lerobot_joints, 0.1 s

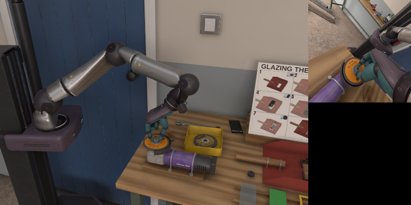R joints -15 59 -62 62 24 111 136, 519 -154 119, 0 -1 -100, -100 -7 0, 6, tips 14 32 124, 16 61 126, 7 45 62, -10 43 56, -22 41 51. Torso joints 617. Base. Camera 577 -1032 735, -6 88 -47, 100 6 -2
{"j1.pos": -15.0, "j2.pos": 58.5, "j3.pos": -62.1, "j4.pos": 61.8, "j5.pos": 24.3, "j6.pos": 111.4, "j7.pos": 136.3, "grip.pos": 7, "thumb_x.pos": 14.4, "thumb_y.pos": 31.5, "thumb_z.pos": 123.9, "index_x.pos": 15.8, "index_y.pos": 60.6, "index_z.pos": 125.8, "middle_x.pos": 6.8, "middle_y.pos": 45.4, "middle_z.pos": 62.4, "ring_x.pos": -10.0, "ring_y.pos": 43.3, "ring_z.pos": 55.7, "little_x.pos": -21.7, "little_y.pos": 41.4, "little_z.pos": 51.0, "t1.pos": 616.8, "forward.pos": 0.0, "left.pos": 0.0, "turn_left.pos": 0.0}

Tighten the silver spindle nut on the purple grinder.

{"j1.pos": -14.6, "j2.pos": 58.6, "j3.pos": -62.1, "j4.pos": 61.7, "j5.pos": 24.9, "j6.pos": 112.0, "j7.pos": 137.5, "grip.pos": 12, "thumb_x.pos": 15.4, "thumb_y.pos": 27.5, "thumb_z.pos": 123.9, "index_x.pos": 14.8, "index_y.pos": 64.6, "index_z.pos": 124.8, "middle_x.pos": 6.8, "middle_y.pos": 45.4, "middle_z.pos": 62.4, "ring_x.pos": -10.2, "ring_y.pos": 43.6, "ring_z.pos": 55.4, "little_x.pos": -21.4, "little_y.pos": 41.4, "little_z.pos": 51.0, "t1.pos": 616.9, "forward.pos": 0.2, "left.pos": -0.1, "turn_left.pos": 0.0}
